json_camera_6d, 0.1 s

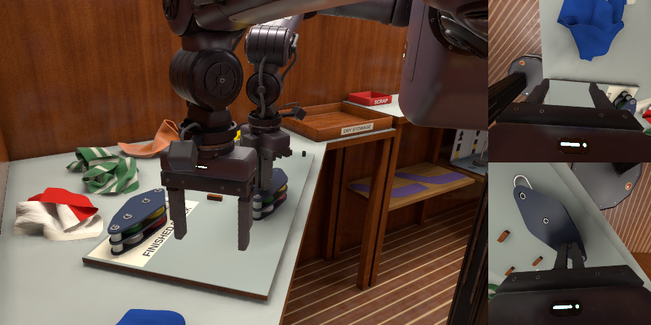R 41 44 794, 0 93 37, 58 30 -75, 8. L -44 95 490, 0 93 37, -96 -11 26, 79. Base. Camera 416, 0 -93 -37
{"right": {"position": [0.041, 0.044, 0.794], "rotation": [0.813, -0.216, 0.541, 0.583, 0.304, -0.754], "gripper": 0.008}, "left": {"position": [-0.044, 0.095, 0.490], "rotation": [-0.280, 0.357, -0.891, -0.960, -0.108, 0.259], "gripper": 0.079}, "base": [0.000, 0.000, 0.000]}

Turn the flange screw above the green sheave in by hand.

{"right": {"position": [0.041, 0.043, 0.794], "rotation": [0.971, -0.085, 0.224, 0.239, 0.361, -0.901], "gripper": 0.022}, "left": {"position": [-0.044, 0.095, 0.490], "rotation": [-0.280, 0.358, -0.891, -0.960, -0.109, 0.259], "gripper": 0.079}, "base": [0.000, 0.000, 0.000]}
